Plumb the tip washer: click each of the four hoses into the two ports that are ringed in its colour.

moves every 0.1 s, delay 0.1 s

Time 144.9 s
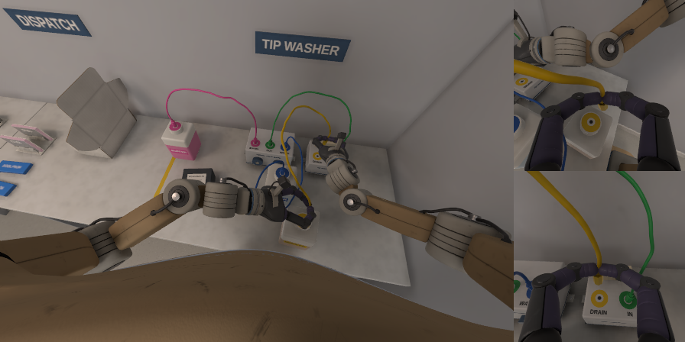C560 R565640366509536593599505488000t500491631i500506631e594590265 L535616292590542510521478405000t500512631i500496632e423601261 E506560

hold
hold
hold
hold
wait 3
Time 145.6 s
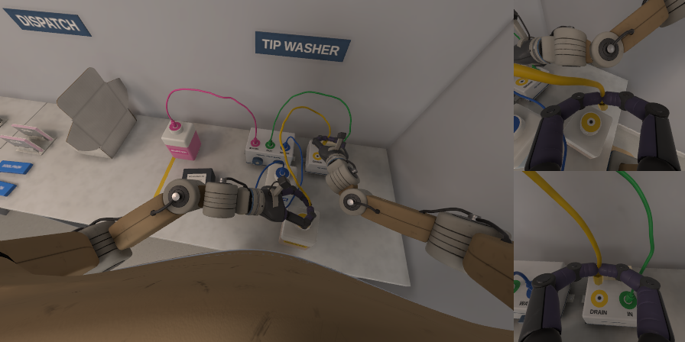C560 R565640366509536593599505488000t500491631i500506631e594590265 L535616292590542510521478405000t500512631i500496632e423601261 E506560

hold
hold
hold
hold
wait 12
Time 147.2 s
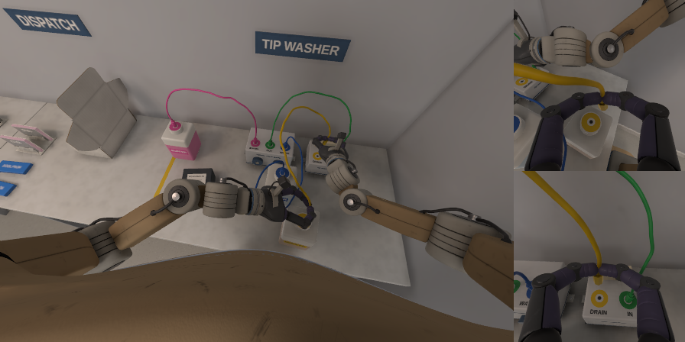C560 R565640366509536593599505488000t500491631i500506631e594590265 L535616292590542510521478405000t500512631i500496632e423601261 E506560

hold
hold
hold
hold
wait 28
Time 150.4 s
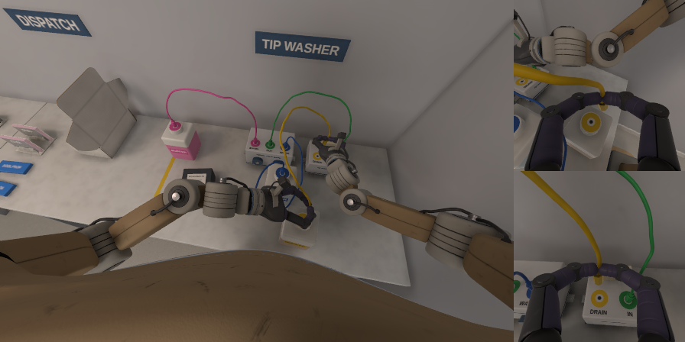C560 R565640366509536593599505488000t500491631i500506631e594590265 L535616292590542510521478405000t500512631i500496632e423601261 E506560

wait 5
R499499499
R499504499e489517486 L499504499e504507496
R499512499e478536474 L499512499e507517492
R500520498t500510493i500484489e471543472 L499520498e507524490
R500523498t500509494i500486491e468539477 L499524498e507525491
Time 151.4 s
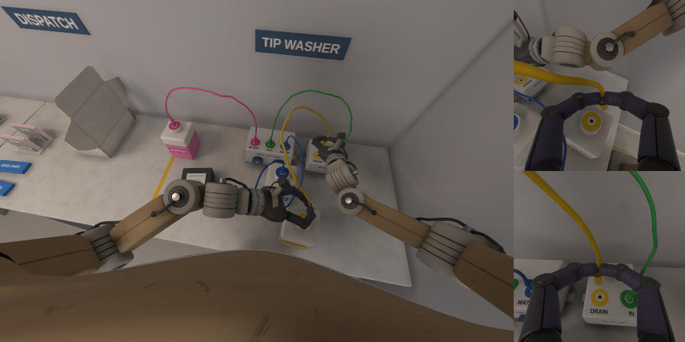C560 R565640366509537593599505488000t500491631i500506631e590594259 L535616292590542510521478405000t500512631i500496632e424601259 E506560

R501524499e468534482 L499525499e507524492
R501521499e470530486 L499522500e506523494
R501516499e472528488 L500517499e506523496
R501507499e474520490 L500507499e506516498
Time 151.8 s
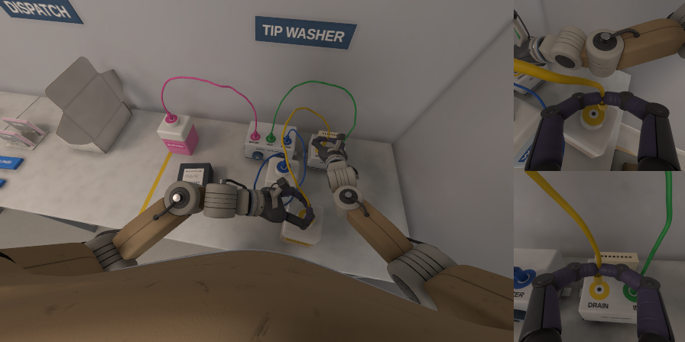C560 R565642366509537593599505488000t500491631i500506631e577600251 L535618292590542510521478405000t500512631i500496632e427603255 E506560

Re482508495 Le504507499
hold
hold
hold
